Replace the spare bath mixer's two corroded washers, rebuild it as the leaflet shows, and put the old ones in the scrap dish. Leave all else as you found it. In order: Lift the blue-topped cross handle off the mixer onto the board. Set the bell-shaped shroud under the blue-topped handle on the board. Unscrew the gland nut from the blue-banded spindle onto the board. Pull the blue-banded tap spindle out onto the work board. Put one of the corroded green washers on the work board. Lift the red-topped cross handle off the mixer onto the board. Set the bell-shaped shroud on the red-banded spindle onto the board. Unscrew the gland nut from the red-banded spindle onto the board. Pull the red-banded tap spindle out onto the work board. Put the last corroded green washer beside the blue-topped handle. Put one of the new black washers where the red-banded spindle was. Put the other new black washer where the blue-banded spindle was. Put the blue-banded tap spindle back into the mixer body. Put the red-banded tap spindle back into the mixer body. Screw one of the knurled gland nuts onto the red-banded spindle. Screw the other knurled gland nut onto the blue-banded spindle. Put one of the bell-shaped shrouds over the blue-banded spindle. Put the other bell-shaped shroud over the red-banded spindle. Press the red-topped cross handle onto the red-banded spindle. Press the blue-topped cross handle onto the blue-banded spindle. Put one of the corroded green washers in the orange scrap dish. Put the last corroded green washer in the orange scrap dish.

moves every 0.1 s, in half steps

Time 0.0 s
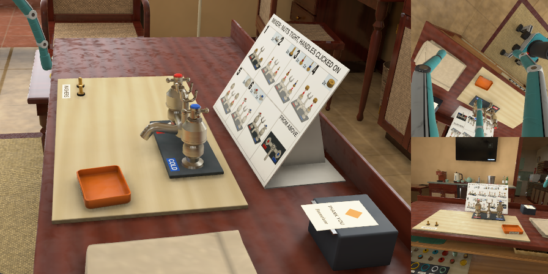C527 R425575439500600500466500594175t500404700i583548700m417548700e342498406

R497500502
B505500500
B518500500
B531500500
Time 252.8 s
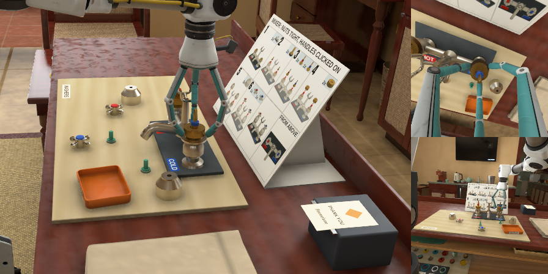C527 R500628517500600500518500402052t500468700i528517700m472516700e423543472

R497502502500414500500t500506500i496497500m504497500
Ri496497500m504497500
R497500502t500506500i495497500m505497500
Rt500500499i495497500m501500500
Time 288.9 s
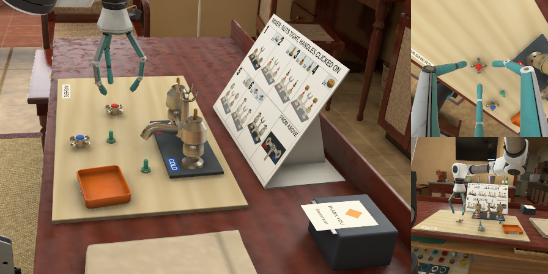C527 R447634580500600500547500412071t500458700i536521699m464521699e425551495

R497522502502488499500
hold
hold
hold
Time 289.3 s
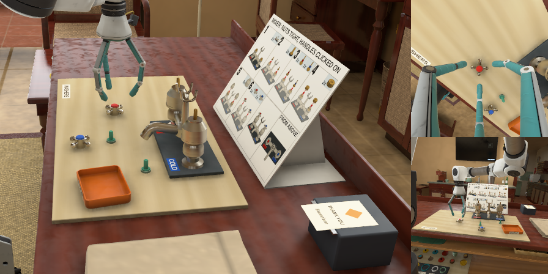C527 R447637581500600500552500415071t500458700i536521699m464521699e424552495

hold
hold
R497520500500506500500
R497538500500512500500
R497552500
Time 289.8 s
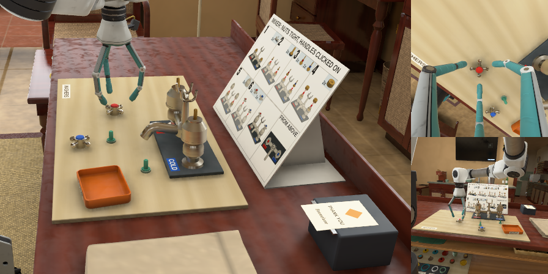C527 R447641580500600501548501412071t500458700i536521699m464521699e424553495

R497550500499506498500
R497542500
R496530501
R498518501500500500500
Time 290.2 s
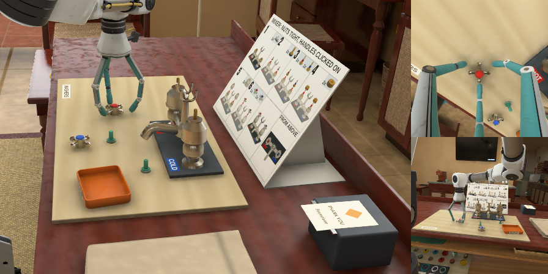C527 R447648580500600500547500412071t500458700i536521699m464521699e422556496

hold
hold
Rt500503500i498499500m502499500
Rt500505500i496498500m504497500
Rt500505500
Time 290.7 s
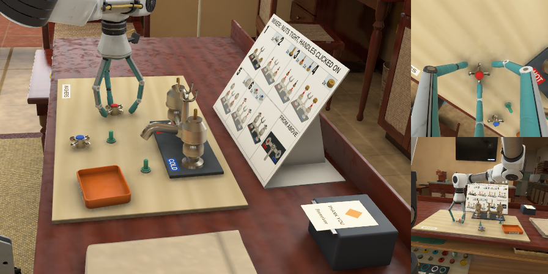C527 R447648580500600500547500412065t500462700i534520699m466520699e422557497

Rt500505500i496497500m504497500
Rt500505500i496497500m500500501
Rt500505500i496497500
Rt500506500i496498500m499501500
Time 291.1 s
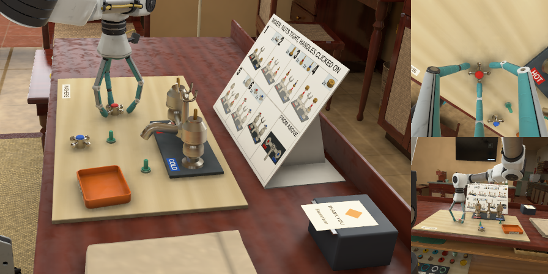C527 R447648580500600500547500412057t500468700i529517699m467519700e422557497

Rt500506500i496498500
Rt500506500i496498500
Rt500506500i496498500
Rt500506500i496498500
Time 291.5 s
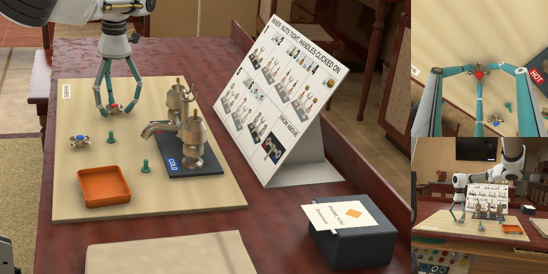C527 R447648580500600500547500412048t500476700i525514699m467519699e422557497

Rt500506500i496498500
Rt500506500i496498500
Rt500506500i496498500
Rt500506500i496498500
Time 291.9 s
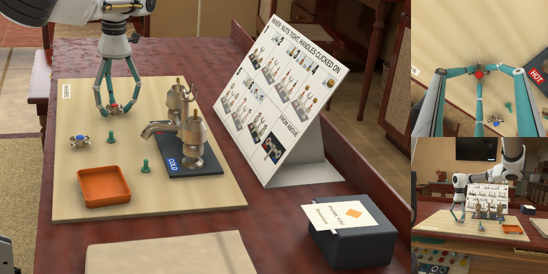C527 R447648580500600500547500412040t500483700i520512699m467519699e422557497

Rt500506500i496498500
Rt500506500i496498500
Rt500499500i496498500
Ri496497500
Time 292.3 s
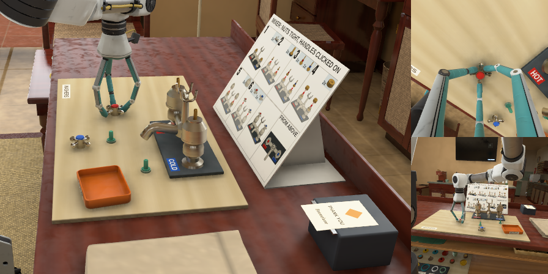C527 R447648580500600500547500412034t500487700i515509699m466520699e422557497

Ri496497500
Ri496497500
Ri496498500
Rt500505498i496498498m504497499
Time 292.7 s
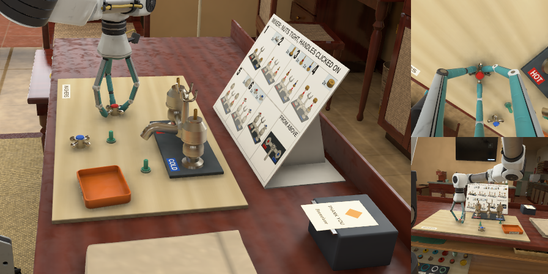C527 R447648580500600500547500412033t500485700i512506700m466520699e422557497

Rt500509497i492496496m510494498
Rt500511496i488494495m514492497
Rt500506498i492496497m510495498
hold
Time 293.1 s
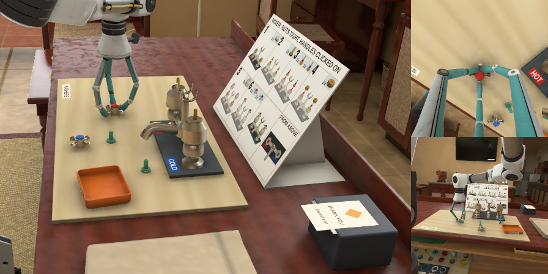C527 R447648580500600500547500412029t500489698i511506698m467519699e422557497

Rt500504499
hold
hold
R497494502
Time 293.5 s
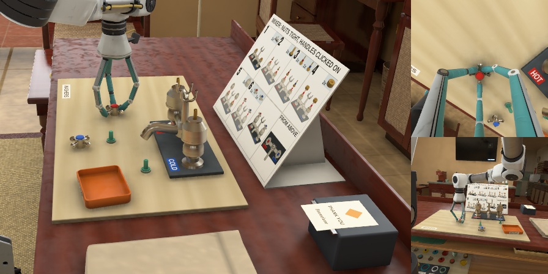C527 R447648580500600500547500412029t500488699i511505698m467519699e422557497

R498486501500502500500
R502466499500512500500i492498498
R508444494500524500500
R524418488500532500500
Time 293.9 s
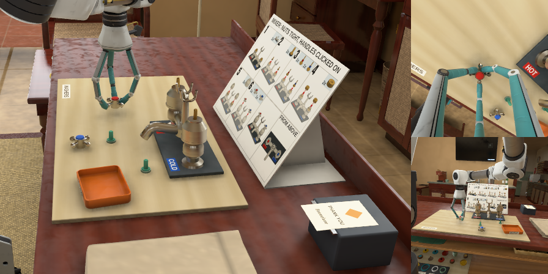C527 R447643580500600500541500409029t500488699i511506699m467519699e423555495

R539404480500534500500t500506498i491497497m511494498
R558400474500534500500t500507498i489496496m513493498
R567408467498534501500t500508497i488495495m514492497
R577416463498534501500
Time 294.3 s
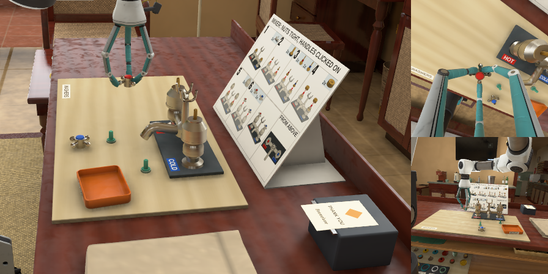C527 R459624575500600500518500402028t500489698i511506698m467519699e426547492

R584426460498534501500i488495496
R589434457499534498500t500507498
R594440456499534498500
R594450456499534498500
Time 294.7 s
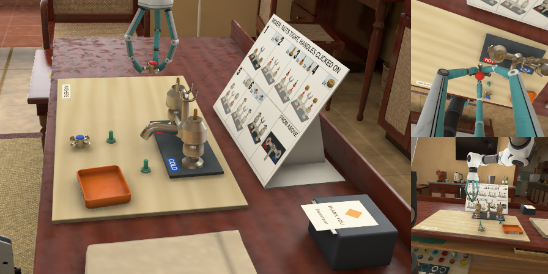C527 R475612567500600500497500400028t500489698i511506699m467519699e429540490

R588462458500534500500
R573482465499534498500
R553502475499532498500
R530514486499522498500i488496496m515493497
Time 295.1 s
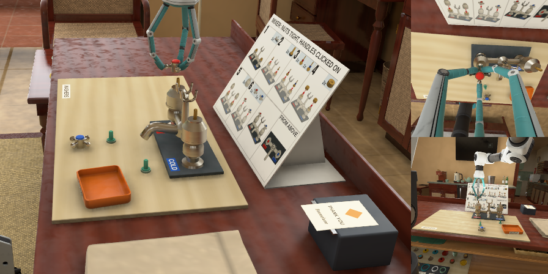C527 R488609561499600500477500403028t500489698i511506699m467519699e430536493

R511518495
R500514500
hold
hold
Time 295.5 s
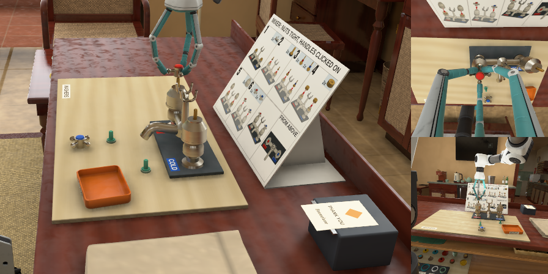C527 R489612561499600500474500403028t500489698i511506699m467520699e430537494

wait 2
R497502502
R497506502
R497512502
R497514502
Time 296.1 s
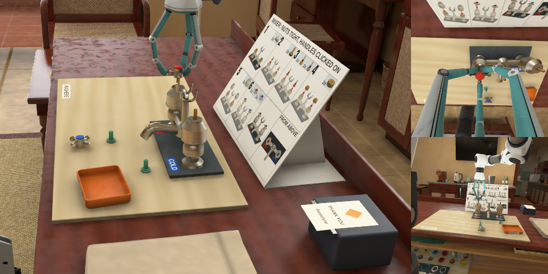C527 R489613561500600500474500403028t500489698i511506699m467520699e430537494

R496512501
hold
Ri487497496
hold
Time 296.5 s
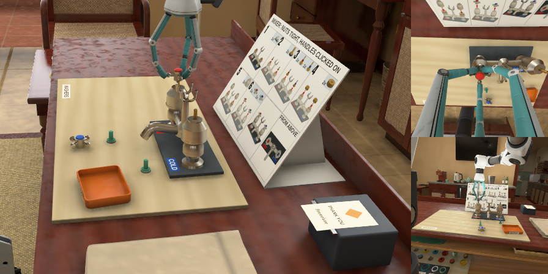C527 R489614561500600500474500403028t500489698i511506699m467520699e430538494

hold
R498508501
R498516501
R497518502
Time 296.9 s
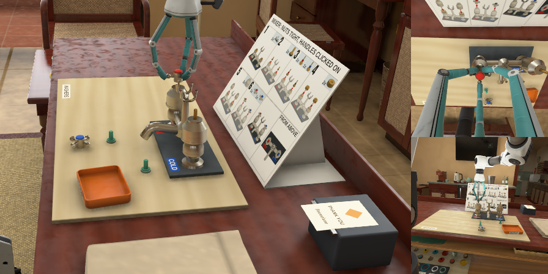C527 R489615561500600500474500403028t500489698i511507699m467520699e430538494

R497516502t500504499i490497497m511494498
Rt500501500i497499499m504498500
Rt500499500i501500500m499500500
Rt500499500i501501500m499501500
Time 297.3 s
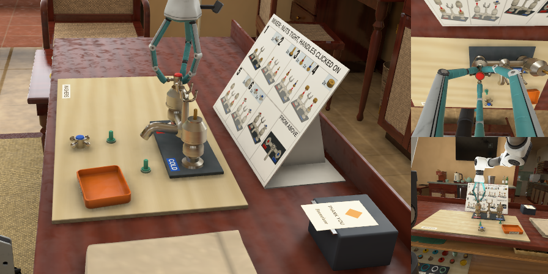C527 R489617561500600500474500403031t500488699i512507699m466520699e429539495

Rt500498500i501501500m498501500
Rt500498500i502502500m498501500
Rt500492500i506504500m495503500
Rt500482500i515509500m491505500
Rt500478500i519510500m487507500
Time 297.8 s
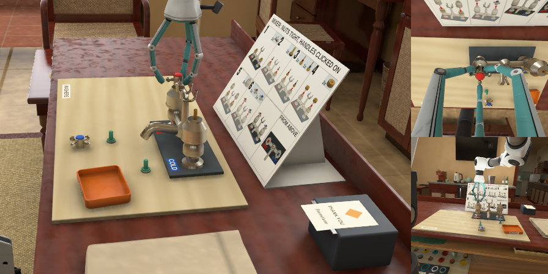C527 R489617561500600500474500403047t500479699i519511699m461524699e429539495

Rt500479500i518510500m487507500
Rm492504500
Rt500494501m498501500
Rm502499500
